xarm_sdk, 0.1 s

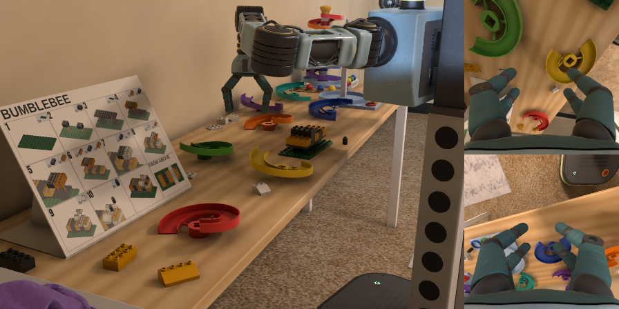R 308 -394 189, 2 1 -100, 0 100 1, 40, tips 18 -28 131, 19 28 131, -19 27 131, -19 -27 131. L 331 329 171, -6 11 -99, -86 -51 0, 76, tips 19 46 131, 19 -46 131, -19 -46 131, -19 46 131. Base. Camera -571 1456 492, 62 -73 -30, -76 -65 0
right.set_servo_cartesian([307.7, -393.6, 189.3, 179.4, 1.0, 179.9])
right.set_gripper_position(301)
right.move_thumb(18.3, -27.8, 131.2)
right.move_index(18.6, 27.9, 131.4)
right.move_middle(-18.6, 26.8, 130.8)
right.move_ring(-18.6, -27.2, 131.1)
left.set_servo_cartesian([330.8, 329.3, 170.7, -179.8, 7.1, -59.6])
left.set_gripper_position(576)
left.move_thumb(18.7, 46.2, 131.2)
left.move_index(18.6, -45.7, 131.2)
left.move_middle(-18.6, -45.6, 130.9)
left.move_ring(-18.6, 45.7, 131.0)
base.move(0.0, 0.0, 0.0)

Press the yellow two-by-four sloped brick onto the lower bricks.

right.set_servo_cartesian([307.8, -393.5, 189.1, 179.5, 1.0, 179.9])
right.set_gripper_position(299)
right.move_index(18.6, 28.4, 131.2)
right.move_middle(-18.6, 27.1, 130.9)
right.move_ring(-18.6, -27.2, 131.0)
left.set_servo_cartesian([327.1, 404.9, 162.9, -179.4, 7.7, -52.5])
left.set_gripper_position(579)
left.move_thumb(18.7, 46.2, 131.1)
left.move_index(18.6, -45.5, 131.2)
left.move_middle(-18.6, -45.4, 130.9)
left.move_ring(-18.6, 45.6, 130.9)
